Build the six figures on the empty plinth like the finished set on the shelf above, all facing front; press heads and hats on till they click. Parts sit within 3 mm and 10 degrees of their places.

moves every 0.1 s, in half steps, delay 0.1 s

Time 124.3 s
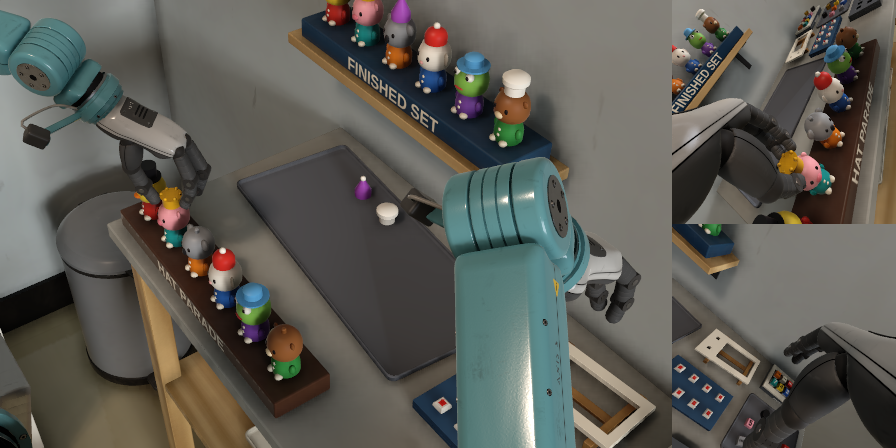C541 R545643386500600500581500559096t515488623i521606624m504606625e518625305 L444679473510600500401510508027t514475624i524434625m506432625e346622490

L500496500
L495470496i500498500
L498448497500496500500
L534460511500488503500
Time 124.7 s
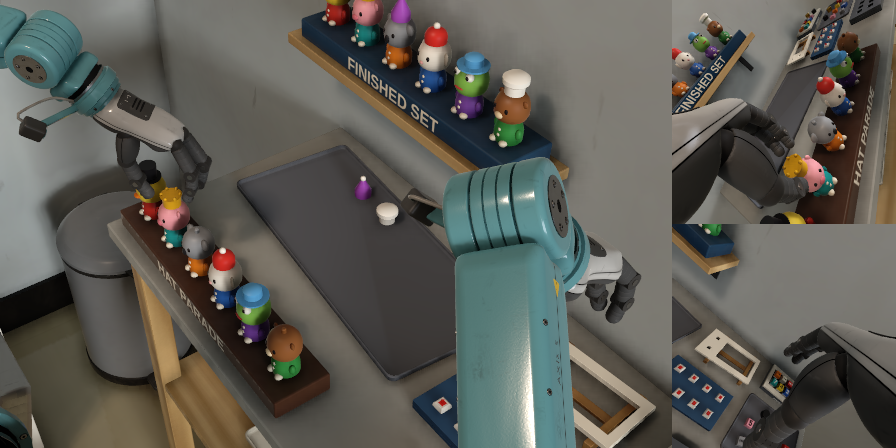C541 R545643386500600500581500559096t515488623i521606624m504606625e518625305 L444675473510599500401510508038t515480624i524427625m506426625e345622490

L575490531499478506500e582474527
L601516545499470506500e611474528
L608530550501466504500
L609538552501464504500
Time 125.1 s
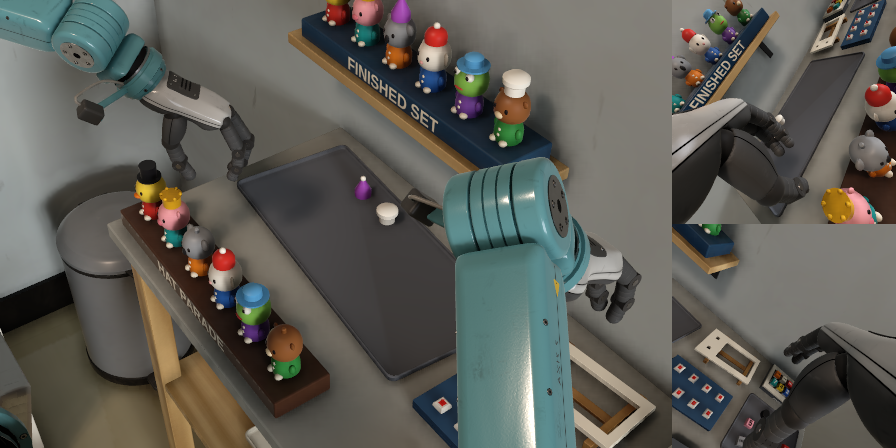C541 R545643386500600500581500559096t515488623i521606624m504606625e518625305 L460674480506600501401506490039t515480624i524426625m506426625e359617494

L610540554498462504500
L609542555498460504500e622510491
L604546556498462504500e619514481
L599548555500468503500e610522472
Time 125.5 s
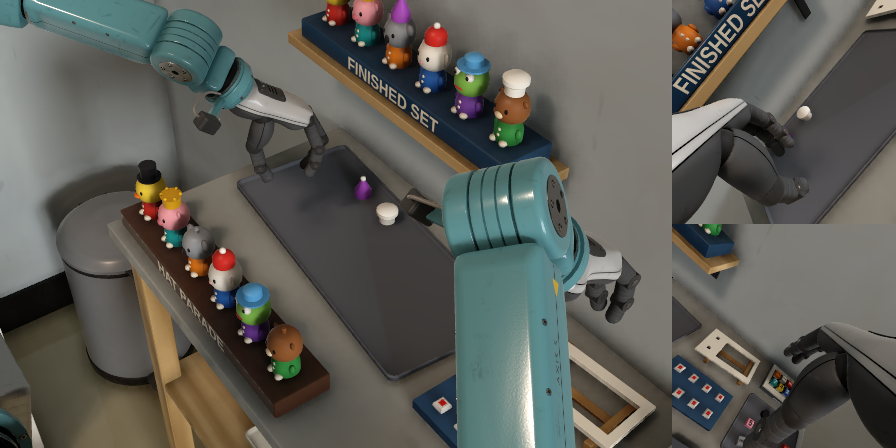C541 R545643386500600500581500559096t515488623i521606624m504606625e518625305 L483682491502600500407502463039t515480624i524426625m506426625e385618494

L588548551500474503500
L569542543501484502500
L547534532
L524520517502498499500
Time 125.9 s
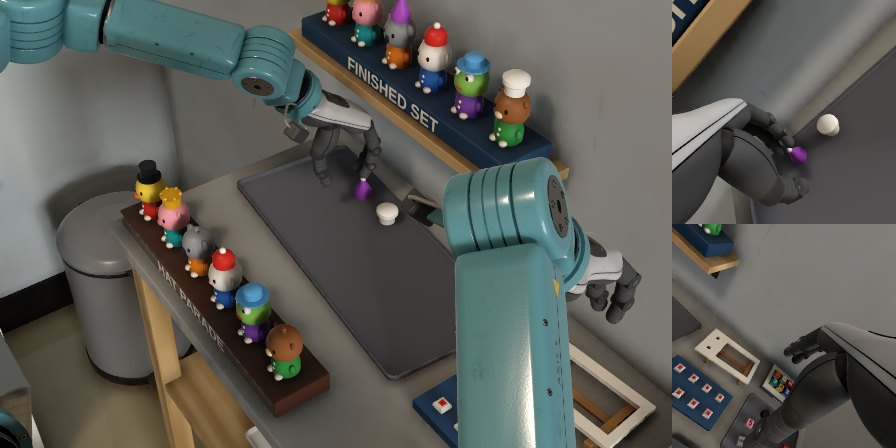C541 R545643386500600500581500559096t515488623i521606624m504606625e518625305 L500691501499600499414499449039t515480624i524426625m506426625e407624488

L508508507
hold
hold
L501504504t500498500i500502500m500502500
L505510506t500496500i500504500m500505500
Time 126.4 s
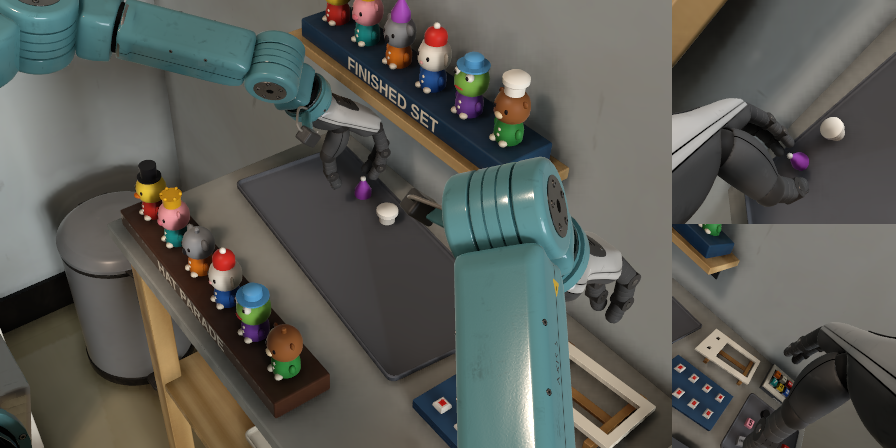C541 R545643386500600500581500559096t515488623i521606624m504606625e518625305 L502693502500600500414500449039t515480624i524426625m506426625e410626486

L513526510
L518538514t500496500i500504500m500505500
L516536511t500497500i500503500m500505500
L511522507502500499500t500497500i500503500m500505500
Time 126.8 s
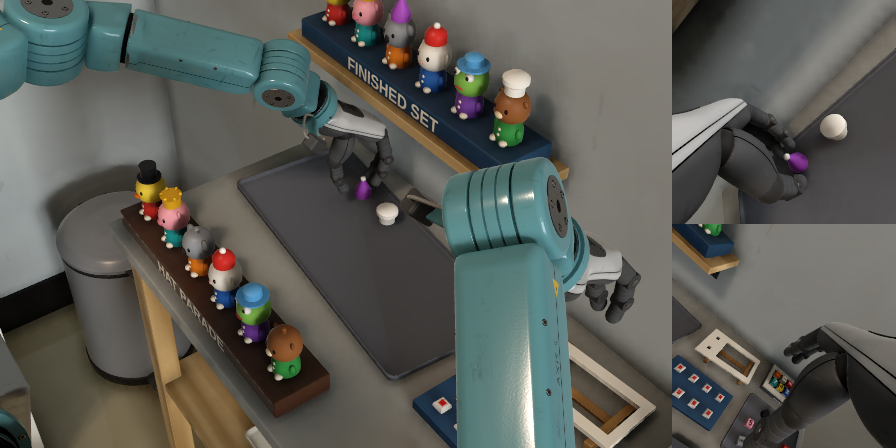C541 R545643386500600500581500559096t515488623i521606624m504606625e518625305 L504698504500600499414499449030t515476624i524431625m506432625e413630484

Lt500497500i500503500m500505500
Lt500497500i500503500m500505500
Lt500497500i500503500m500505500
Lt500499500i500503500m501500500
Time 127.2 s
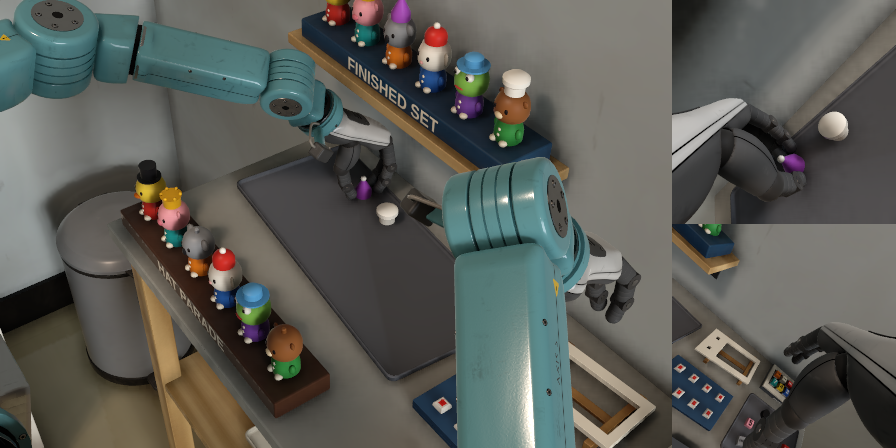C541 R545643386500600500581500559096t515488623i521606624m504606625e518625305 L505701505500600500414500449023t515473624i524434625m506437625e415632482

Lt500501500i500503500
Li500504500
hold
hold
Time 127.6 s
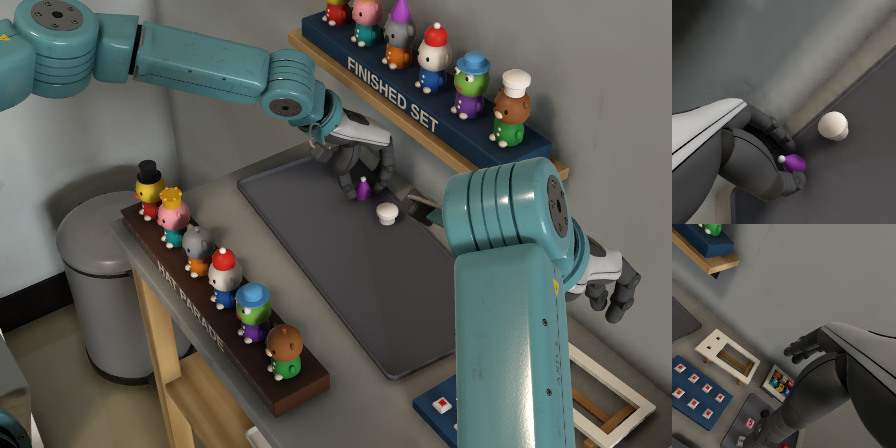C541 R545643386500600500581500559096t515488623i521606624m504606625e518625305 L505701505500600500414500449021t515474624i524438625m507438625e415632482

Lt500495499i499500500m499502499
hold
hold
Lm500502500
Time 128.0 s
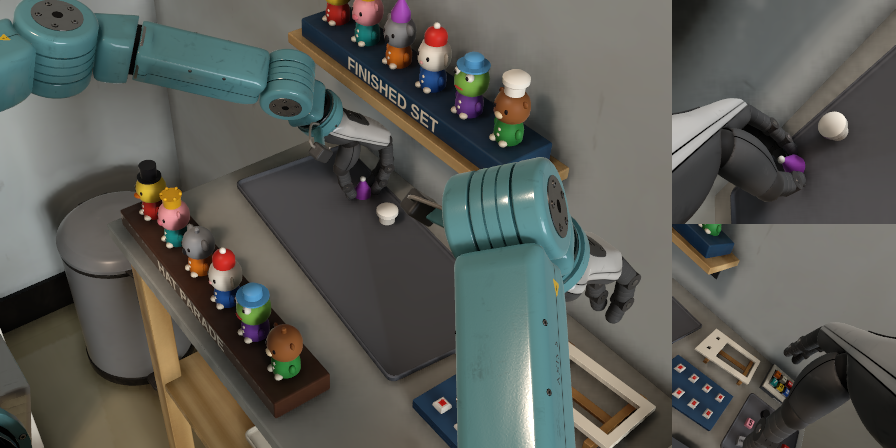C541 R545643386500600500581500559096t515488623i521606624m504606625e518625305 L505701505500600500414500449019t515473624i524438625m506438625e415632482

Li500502500
L497498500i500502499
L486482488t500496499m500502499
L472466477500502500500m500503499
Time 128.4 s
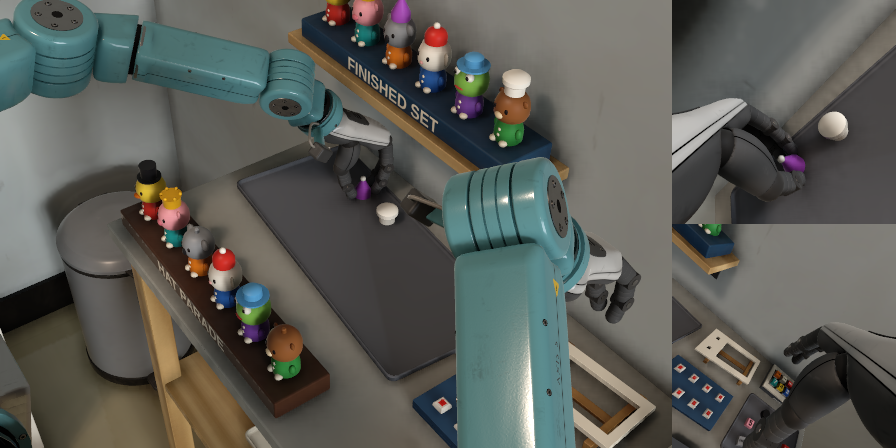C541 R545643386500600500581500559096t515488623i521606624m504606625e518625305 L505701505500600500414500449019t515472624i524439625m506439625e415631483

L455452464500508500500e446456535
L440450453500512500500e434454536
L434452445498514501500t500495499i500502500e428460531
L432456442498516501500t500494499i500503500e428472525
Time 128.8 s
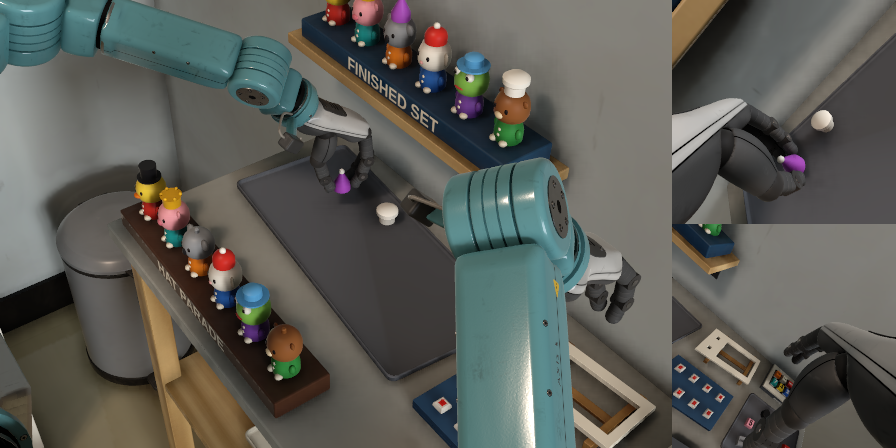C541 R545643386500600500581500559096t515488623i521606624m504606625e518625305 L496692498501600501412501453018t515472624i524439625m506439625e404624489

L430460440498518501500e432474520
L432464439498518501500t500494499m500503499e435476515
L431468437498518501500i499503499
L430470436498518501500
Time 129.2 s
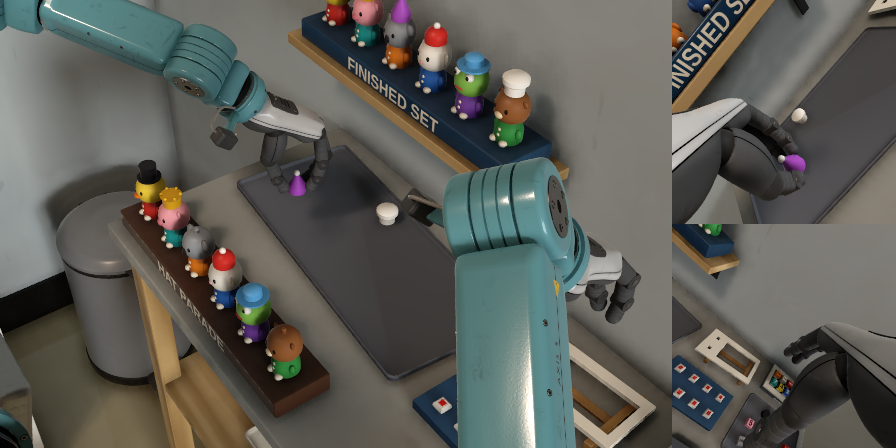C541 R545643386500600500581500559096t515488623i521606624m504606625e518625305 L483684487501600501407501463018t515472624i524439625m506439625e389618494

L430472436498518501500
L430474436500516503500
L431476437500514503500e450486501
L436480441498510501500
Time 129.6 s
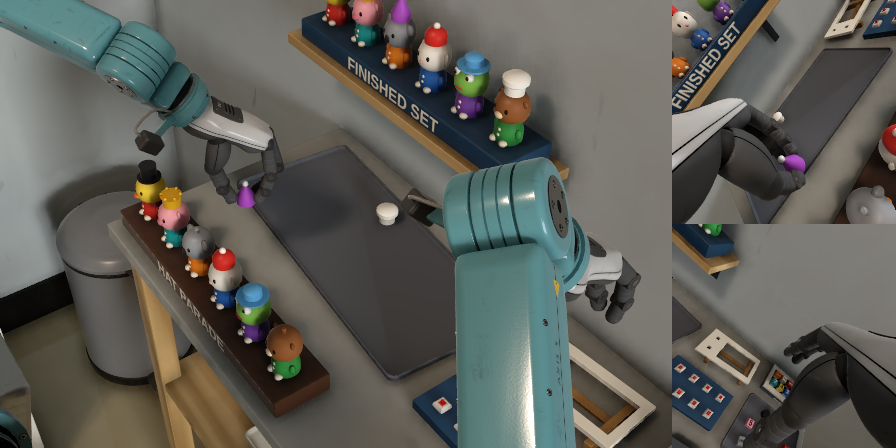C541 R545643386500600500581500559096t515488623i521606624m504606625e518625305 L466677472501600500403501476018t515472624i524439625m506439625e376616495

L449486451498506501500
L462492464
L480496480t500495499i500502499
hold
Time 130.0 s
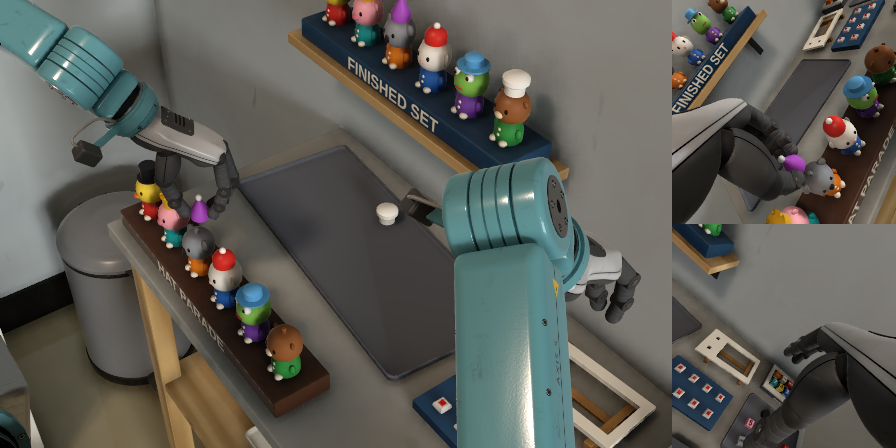C541 R545643386500600500581500559096t515488623i521606624m504606625e518625305 L455674461500600500402500481018t515472624i524439625m506439625e369615495

hold
hold
L501510502t501492498i499503499m500504498
L501520502t501488497i499505498m500506497
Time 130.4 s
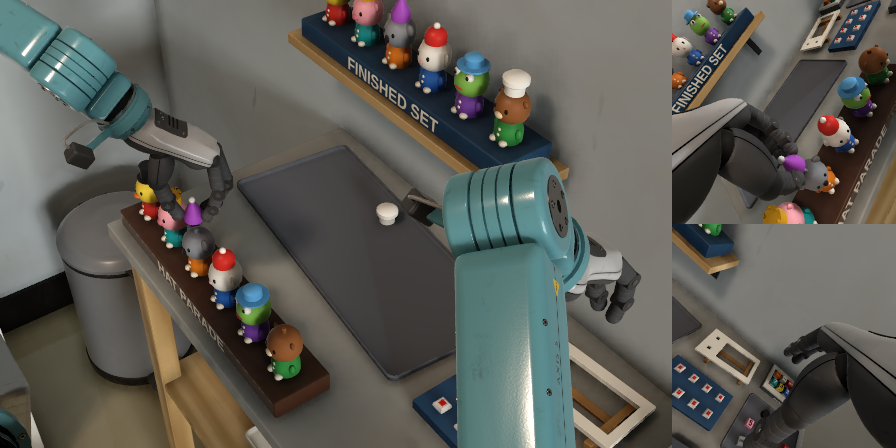C541 R545643386500600500581500559096t515488623i521606624m504606625e518625305 L454673460500600500402500481018t515472624i524439625m506439625e368615495

L501522502t501487497
L500516500i499505499m499506498
L500512500
L500510500
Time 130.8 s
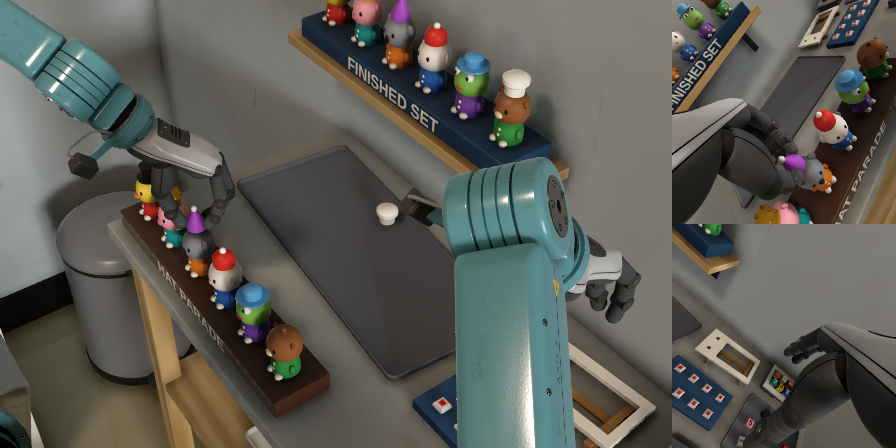C541 R545643386500600500581500559096t515488623i521606624m504606625e518625305 L454677461500600500402500481017t515471624i524439625m507440625e369617495

L500508500
L500506500
L500506500
L500508500t501487497i499506498m500507497
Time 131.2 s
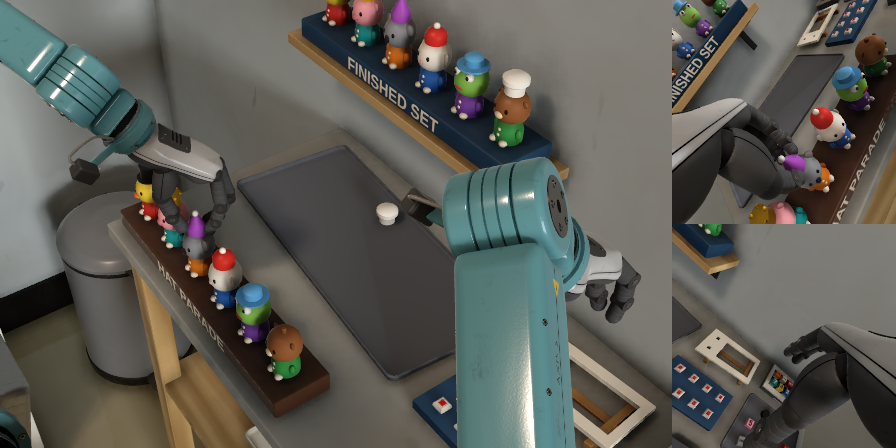C541 R545643386500600500581500559096t515488623i521606624m504606625e518625305 L454679460500600500402500481017t515471624i524439625m506440625e369618495

L500512500t501486496i499507498
L500514500t501484495i499508497m500508496
L498514501t501482495
hold
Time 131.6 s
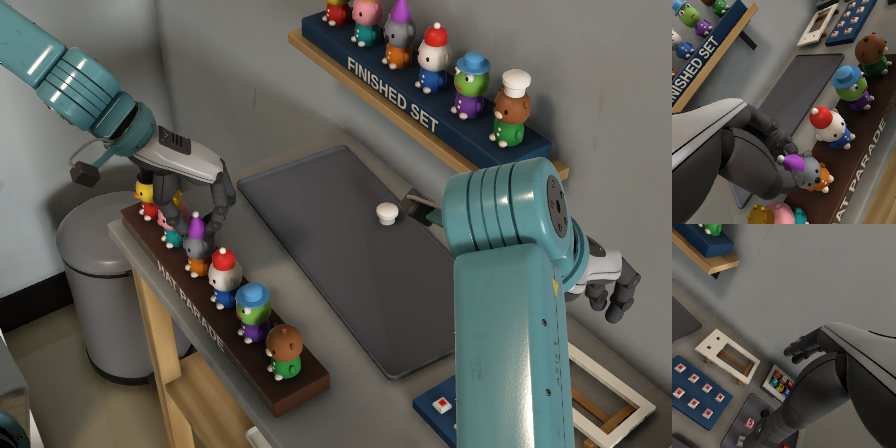C541 R545643386500600500581500559096t515488623i521606624m504606625e518625305 L454679460500600500402501481016t515471624i524440625m506441625e369618495

hold
L498508501t501487496i499505498m500505498
L498504501t500495499i500502499m500502499
L500502500t500501500i500499500m500499500
Lt500501500i500499500m500499500
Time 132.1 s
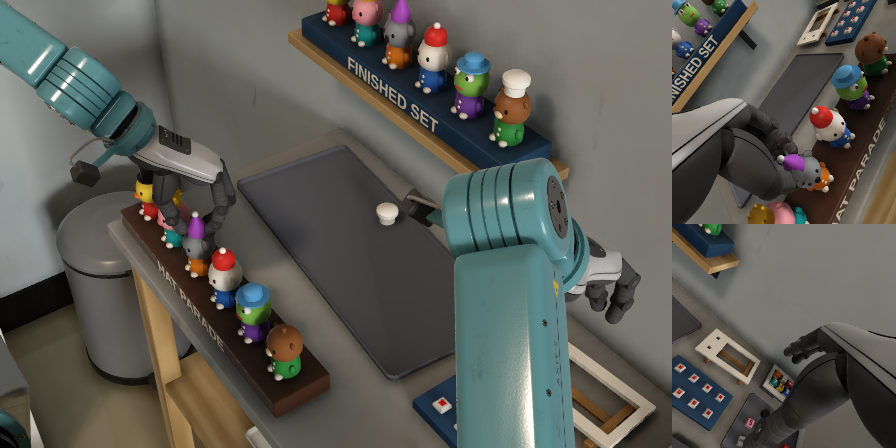C541 R545643386500600500581500559096t515488623i521606624m504606625e518625305 L454679461500600500402500481017t515472624i524439624m506440624e369618495

L500500500t500502500i500498500m500498500
Lt500502500i500498500m500498500
Lt500505500i500493500m500492500
L500494500t500509500i500489501m500488501
L500470500t500506500i500490501
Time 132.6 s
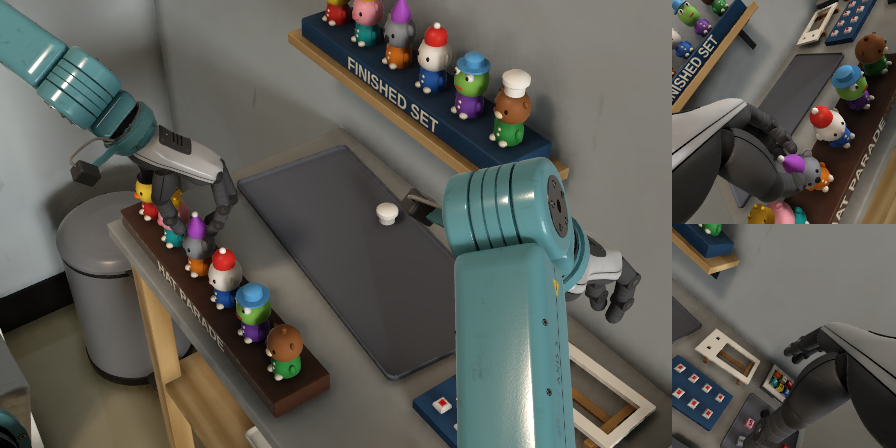C541 R545643386500600500581500559096t515488623i521606624m504606625e518625305 L454679461500600500402500481025t515475624i524436625m506436624e369618495

L504444502e498468497
L527438512500494500500m500498500
L554450527500488500500m500499500
L577484537500484500500
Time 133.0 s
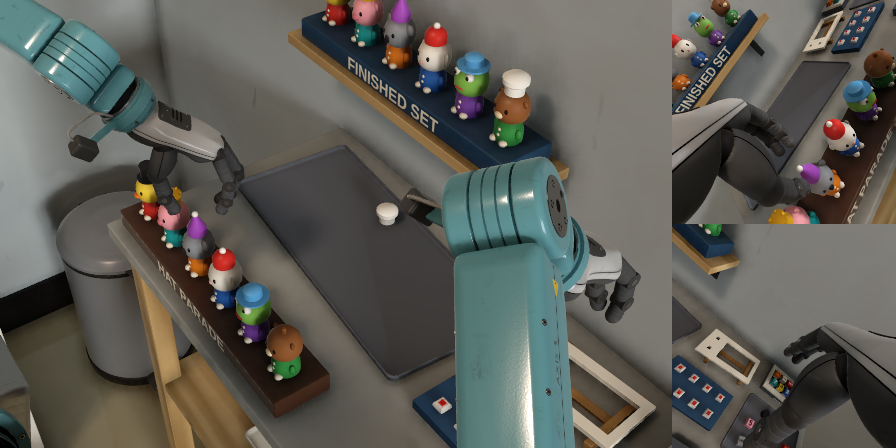C541 R545643386500600500581500559096t515488623i521606624m504606625e518625305 L456670462500600500402500479040t515481624i524426625m506426625e370613495

L589514542500480500500
L590534544500478500500e582506492
L590540544502478499500e581510487
L587546544502478499500e579516484
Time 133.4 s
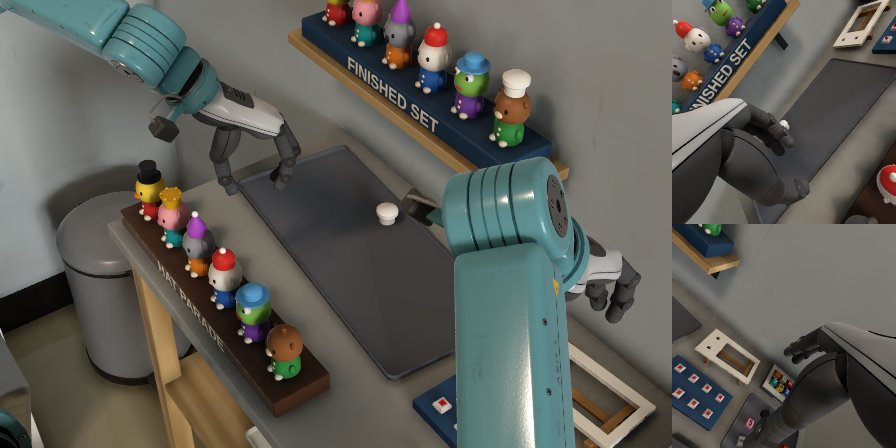C541 R545643386500600500581500559096t515488623i521606624m504606625e518625305 L474671470499600499406499466041t515481624i524426625m506426625e386612494

L587550544502478499500
L586552545502478499500
L586552545502478499500
L582554543502480499500
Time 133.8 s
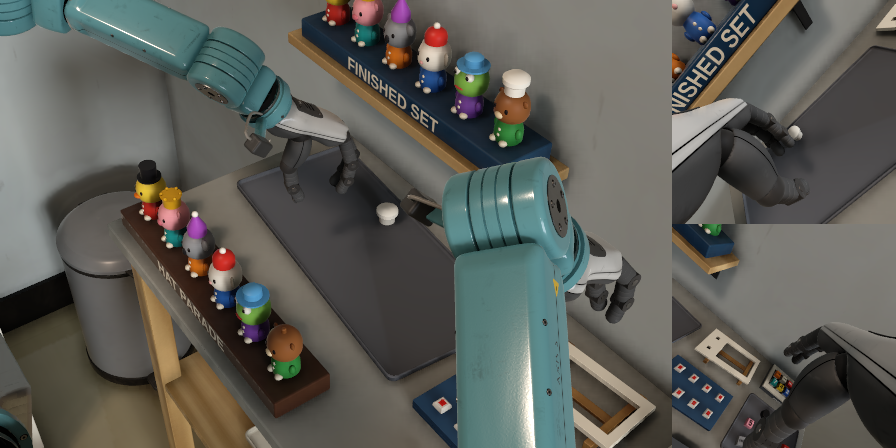C541 R545643386500600500581500559096t515488623i521606624m504606625e518625305 L491679478499600500412499453041t515481624i524426625m506426625e403617489

L576554542502484499500
L561546536e555532463
L542534528e538520470
L522518516e518514484
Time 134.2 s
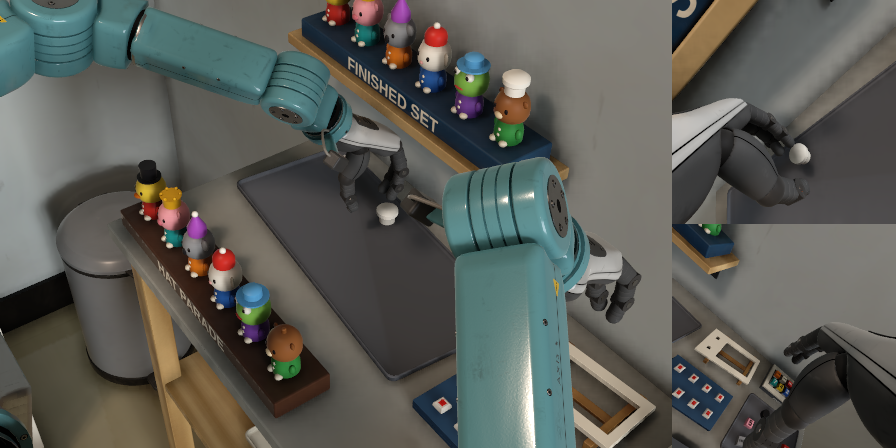C541 R545643386500600500581500559096t515488623i521606624m504606625e518625305 L509691488499600499419499442041t515481624i524426625m506426625e418625481

Le506508495
hold
hold
L505516506t500497500i500503500m500503500
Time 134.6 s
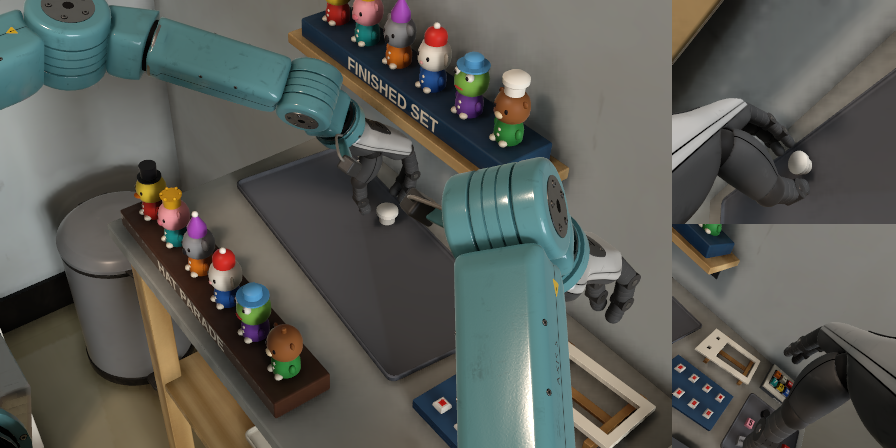C541 R545643386500600500581500559096t515488623i521606624m504606625e518625305 L512693490499600500419499442041t515481624i524426625m506426625e421626479

L510532510t500495500i500506500m500505500
L511534507499498498500t500495500m500505500
L508522504t500496500i500506500m500505500
L503510500502500499500t500496500i500506500m500505500
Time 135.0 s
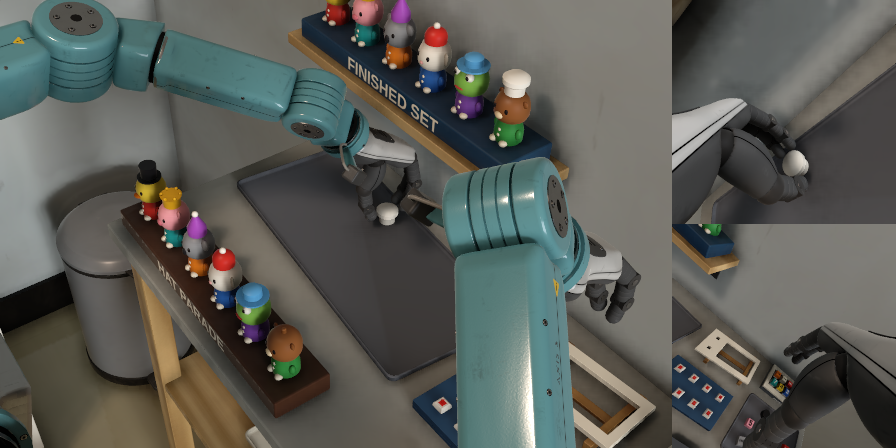C541 R545643386500600500581500559096t515488623i521606624m504606625e518625305 L513698491500600500419500441032t515477624i524431626m506430625e423630477

Lt500496500i500506500m500505500
L500500500t500499500m500505500
Li499502500m500501500
Lt501493499i499504499m500502499
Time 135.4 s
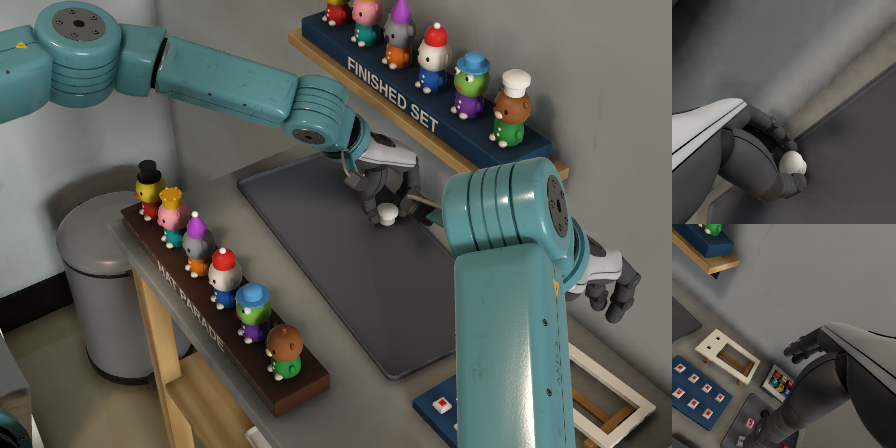C541 R545643386500600500581500559096t515488623i521606624m504606625e518625305 L514699492500600500419501441025t515476625i525436626m506436626e423631477

Lt501486497i499506498m500504498
Lt502483495i499508497m500506497
hold
Lt501484496i498510497m500508497
L498496497
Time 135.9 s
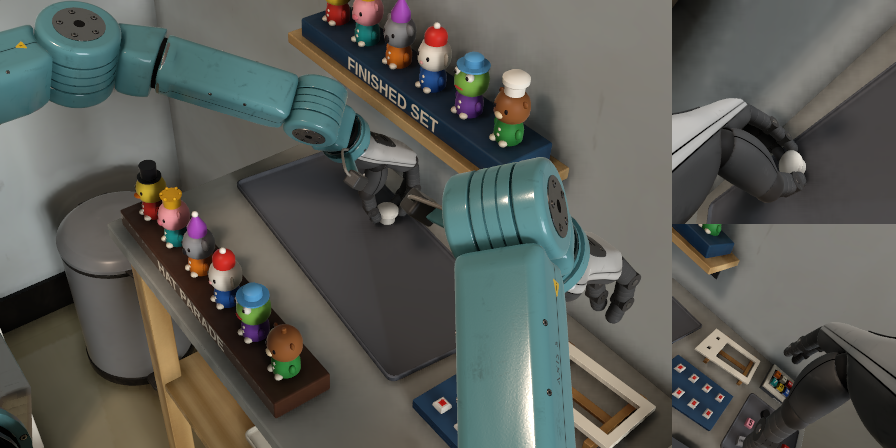C541 R545643386500600500581500559096t515488623i521606624m504606625e518625305 L514699492500600500419501441023t515473624i524436625m506436625e423631477

L485482481
L473466462
L462456438e471460525
L458454421e473456521
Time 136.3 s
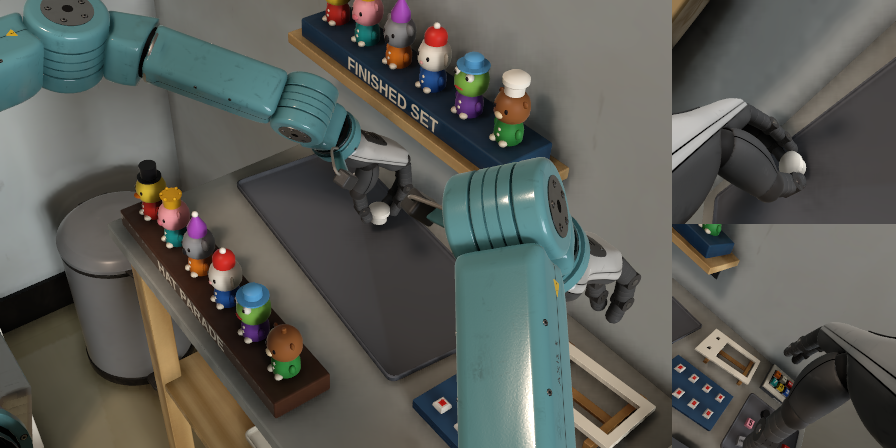C541 R545643386500600500581500559096t515488623i521606624m504606625e518625305 L510694486501600501419501441023t515474624i524437625m506436625e420628480

L457456412e481462515
L459462408e492472506
L459464405e497474500
L459464402e504472495
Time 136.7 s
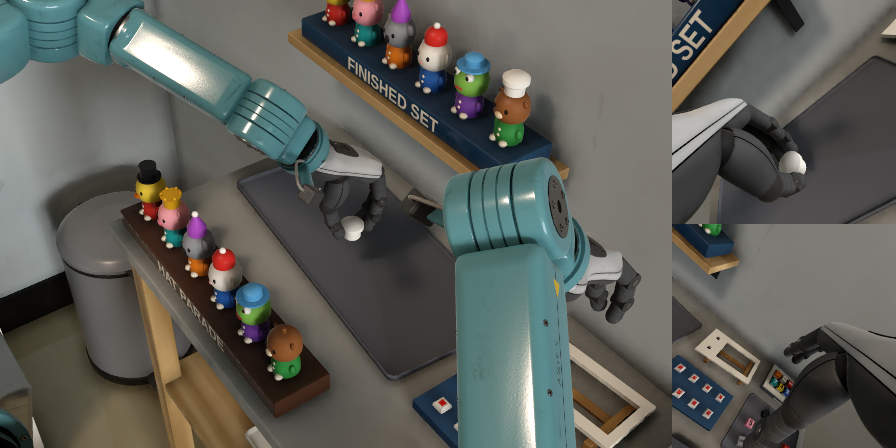C541 R545643386500600500581500559096t515488623i521606624m504606625e518625305 L501686467501600501419501441023t515474624i524437625m506436625e415620483

L461468401
L462470403
L465472403
L464472401e535478470
